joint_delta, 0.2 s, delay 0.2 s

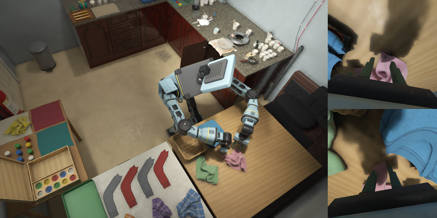R joints 125 11 -89 63 88 -86 1, 642 -45 809, 7 6 -100, -79 62 -2, 32. L joints 128 21 -97 70 95 -71 -9, 664 85 809, 17 -20 -96, 85 52 4, 44. Torso joints 278. Base. Camera 1018 -782 2361, -50 27 -83, 44 90 3

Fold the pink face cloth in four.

R497488471487498526500500 L497487473491495521504500 B500500500
